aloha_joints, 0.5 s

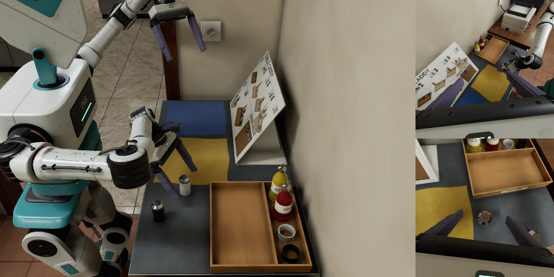R joints 99 17 -104 117 -113 92 121, 444 -67 52, 47 -17 -87, -34 -94 1, 128. L joints 126 62 -81 100 -59 85 1, 449 204 388, 38 -52 -76, -77 -64 5, 128. Torso joints 360. Base. Camera 534 -893 885, -1 79 -62, 100 1 -1
[2.206, 1.083, -1.418, 1.751, -1.024, 1.491, 0.012, 1.00, 1.729, 0.297, -1.814, 2.047, -1.974, 1.600, 2.119, 1.00, 0.360, 0.000, 0.000, 0.000]

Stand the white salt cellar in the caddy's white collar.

[2.206, 1.082, -1.418, 1.751, -1.024, 1.491, 0.012, 1.00, 1.727, 0.297, -1.815, 2.047, -1.977, 1.599, 2.120, 0.56, 0.360, 0.000, 0.000, 0.000]
